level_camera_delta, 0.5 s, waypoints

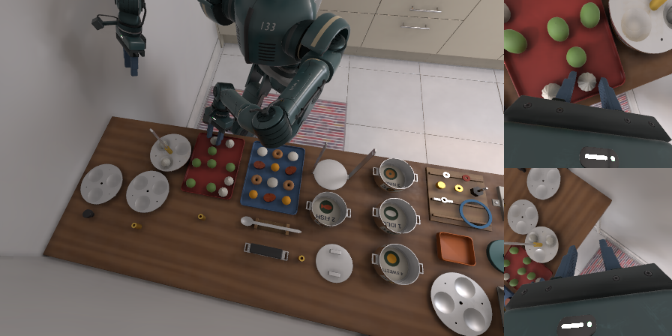R -462 589 628, -40 86 -31, -60 1 80, 42. L -202 803 456, -34 86 -37, -74 1 68, 43. Base. Camera 833, -5 93 37, 100 6 0

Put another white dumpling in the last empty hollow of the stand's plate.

L500499500500499500489 B500500500
